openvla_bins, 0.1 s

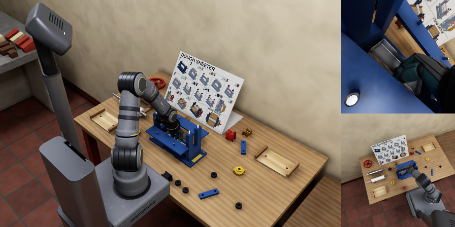R 18 147 1678, -20 89 41, 70 -17 70, 0, tips 12 32 105, 17 40 105, 4 42 103. Base. Camera 2015, -3 -77 -64

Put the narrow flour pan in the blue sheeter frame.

128 128 128 128 128 127 0 128 128 128 128 128 128 128 128 128 128 128 128
